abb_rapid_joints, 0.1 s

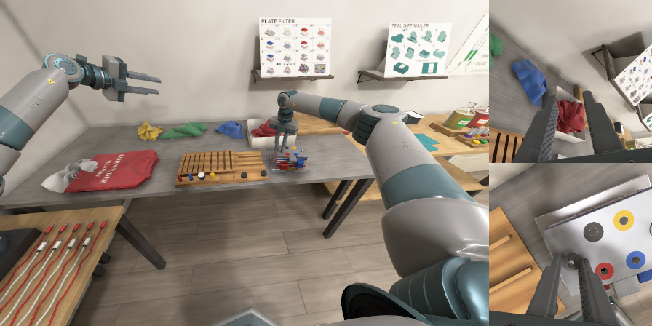R joints 90 43 -95 64 -88 85 71, 736 -419 106, 0 0 -100, -76 -65 0, 23. L joints 87 27 -61 61 -78 49 -136, 906 92 416, 57 -74 -35, -3 -45 89, 34. Torso joints 679. Base. Head -18 41. Camera 137 -27 612, 72 -24 -66, -31 -95 0
T_ROB_R: MoveAbsJ [90.4,43.1,-95.5,64.4,-87.9,85.1,70.8], vmax, fine, tool0;
T_ROB_R: g_MoveTo 22.9;
T_ROB_L: MoveAbsJ [86.9,27.4,-60.5,61.3,-78.4,48.5,-135.6], vmax, fine, tool0;
T_ROB_L: g_MoveTo 34.3;
Set_torso [679.0];
Set_base [0.0,0.0,0.0];
Set_head [-18.3,40.8];

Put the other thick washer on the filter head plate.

T_ROB_R: MoveAbsJ [90.2,43.1,-95.3,64.2,-87.6,84.8,71.0], vmax, fine, tool0;
T_ROB_R: g_MoveTo 35.9;
T_ROB_L: MoveAbsJ [86.9,27.4,-60.5,61.2,-78.4,48.5,-135.7], vmax, fine, tool0;
Set_base [-0.1,0.0,0.0];
